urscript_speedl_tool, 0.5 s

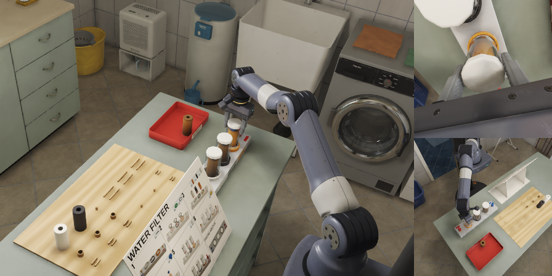R 215 1066 1365, 0 100 0, -85 0 53, 58. Base. Camera 1198, 7 64 77, 99 -10 0

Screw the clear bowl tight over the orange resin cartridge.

speedl(in_tool([0.000, 0.001, 0.000, 0.00, 0.00, 0.61]), a=5)
rq_move(151)
set_base([0.000, 0.000, 0.000])
